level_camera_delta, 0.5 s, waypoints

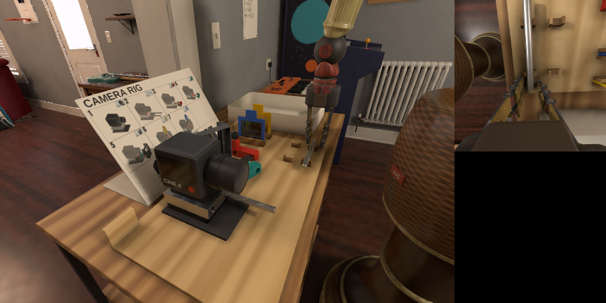R 282 353 667, 0 100 0, -88 0 48, 30. Camera 394, -3 50 87, 100 6 0

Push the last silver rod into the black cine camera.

R499500501500500500476
